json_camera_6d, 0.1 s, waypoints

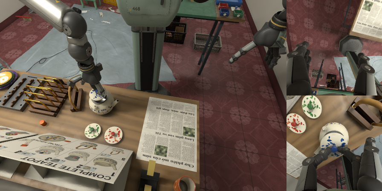R -216 -24 704, 0 57 82, -72 -57 39, 12, tips 0 -16 144, 23 87 141, 0 14 146, -23 84 143. L 435 -140 605, 0 57 82, -100 -4 3, 126, tips 0 76 145, 23 -74 147, 0 -74 147, -23 -74 147. Base. Camera 1506, 0 -57 -82
{"right": {"position": [-0.216, -0.024, 0.704], "rotation": [-0.690, 0.593, -0.416, -0.724, -0.567, 0.393], "gripper": 0.012, "thumb": [0.000, -0.016, 0.144], "index": [0.023, 0.087, 0.141], "middle": [0.000, 0.014, 0.146], "ring": [-0.023, 0.084, 0.143]}, "left": {"position": [0.435, -0.140, 0.605], "rotation": [-0.051, 0.819, -0.571, -0.999, -0.043, 0.028], "gripper": 0.126, "thumb": [0.000, 0.076, 0.145], "index": [0.023, -0.074, 0.147], "middle": [0.000, -0.074, 0.147], "ring": [-0.023, -0.074, 0.147]}, "base": [0.000, 0.000, 0.000]}

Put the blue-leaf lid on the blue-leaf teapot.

{"right": {"position": [-0.216, -0.023, 0.707], "rotation": [-0.690, 0.592, -0.416, -0.724, -0.567, 0.393], "gripper": 0.000, "thumb": [0.000, -0.004, 0.139], "index": [0.023, 0.088, 0.141], "middle": [0.000, -0.004, 0.138], "ring": [-0.023, 0.088, 0.140]}, "left": {"position": [0.435, -0.140, 0.606], "rotation": [-0.051, 0.818, -0.572, -0.999, -0.042, 0.028], "gripper": 0.126, "thumb": [0.000, 0.076, 0.145], "index": [0.023, -0.074, 0.147], "middle": [0.000, -0.074, 0.147], "ring": [-0.023, -0.074, 0.147]}, "base": [0.000, 0.000, 0.000]}
